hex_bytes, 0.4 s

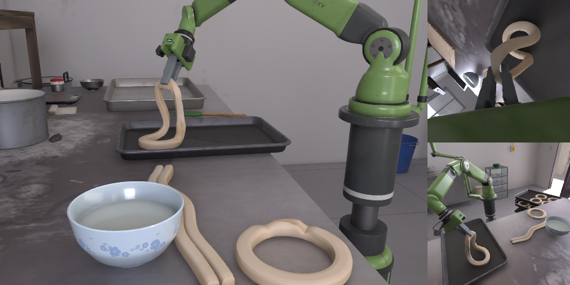R -130 173 1068, -28 79 -54, 37 61 70, 12. Camera 1131, 0 29 96, 100 -1 0

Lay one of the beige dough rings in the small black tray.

80DD0392E4B17F7808E36
